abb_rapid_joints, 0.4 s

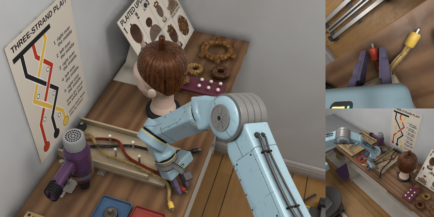R joints 54 63 24 84 -55 80 -19, 437 -350 17, -42 15 -90, 35 94 -1, 22. Torso joints 506. Camera 213 360 1056, 26 -67 -69, -94 -35 -1
MoveAbsJ [54.0,62.8,24.4,83.5,-54.6,79.6,-18.9], vmax, fine, tool0;
g_MoveTo 22.0;
Set_torso [506.4];

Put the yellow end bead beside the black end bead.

MoveAbsJ [53.9,62.7,24.5,83.8,-54.5,79.4,-18.6], vmax, fine, tool0;
g_MoveTo 29.6;
